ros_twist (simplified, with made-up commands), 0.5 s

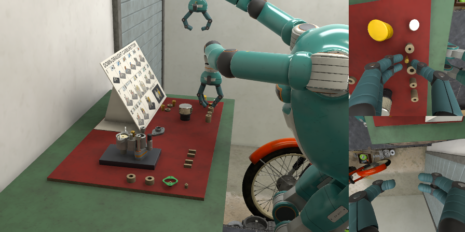R 540 -526 297, 1 0 -100, 100 1 1, 42, tips 0 -30 129, 12 29 130, -12 29 130. L 433 -237 42, 0 0 -100, -99 17 -1, 17, tips 0 18 146, 12 -16 146, -12 -17 147. Base. Camera 303 1259 610, 17 -91 -39, -98 -19 2

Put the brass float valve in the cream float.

right_twist: {linear: {x: 0.000, y: 0.000, z: 0.000}, angular: {x: 0.00, y: 0.00, z: 0.00}}
right_gripper: {position: 0.042}
right_thumb: {thumb_x: 0.000, thumb_y: 0.000, thumb_z: 0.000}
right_index: {index_x: 0.000, index_y: 0.000, index_z: 0.000}
right_middle: {middle_x: 0.000, middle_y: 0.000, middle_z: 0.000}
left_twist: {linear: {x: 0.000, y: 0.000, z: 0.000}, angular: {x: 0.00, y: 0.00, z: 0.00}}
left_gripper: {position: 0.000}
left_thumb: {thumb_x: 0.000, thumb_y: -0.023, thumb_z: 0.000}
left_index: {index_x: 0.000, index_y: 0.019, index_z: 0.002}
left_middle: {middle_x: 0.000, middle_y: 0.022, middle_z: 0.001}
cmd_vel: {linear: {x: 0.000, y: 0.000}, angular: {z: 0.000}}
